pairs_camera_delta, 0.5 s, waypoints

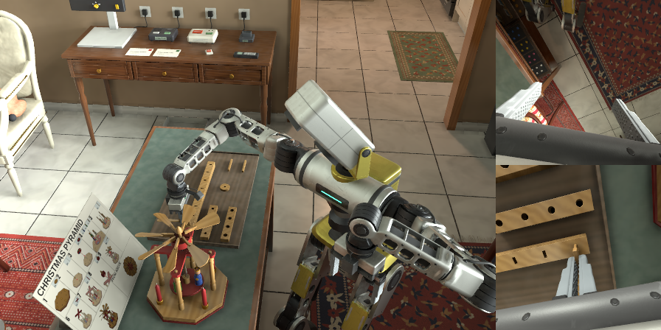R -235 199 1795, 8 80 59, -15 60 -79, 5. L 257 287 1188, 2 80 60, 69 42 -59, 110. Base. Camera 2097, -2 -80 -60

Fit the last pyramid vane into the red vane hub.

R: position x=-7 y=-130 z=-120 rotation rx=-1.1 ry=-24.4 rz=-14.3 grip=-5 | L: position x=+0 y=+0 z=+0 | base forward=+0 left=+0 turn_left=+0.0
